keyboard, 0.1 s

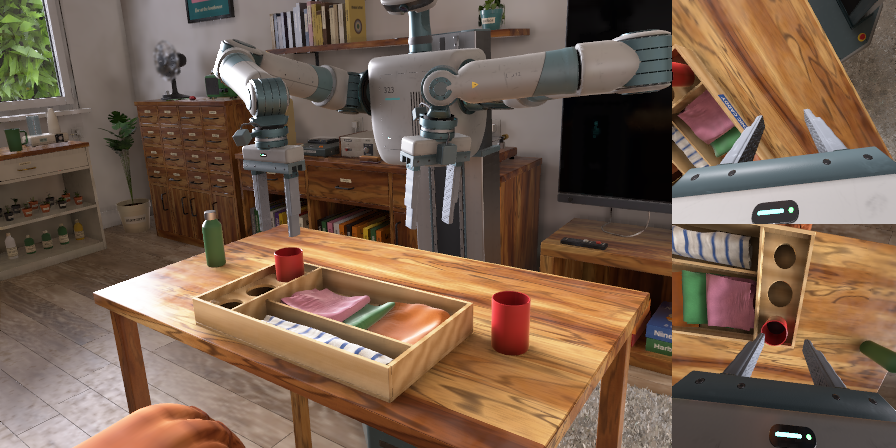R -135 319 1095, 0 100 0, -77 0 64, 72. L 167 315 1072, -9 99 8, 91 5 42, 74. Base. Camera 460, -2 28 96, 100 6 0

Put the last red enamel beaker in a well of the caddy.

R> a6 r4 w5 L> d4 r1 s13 k1 e3
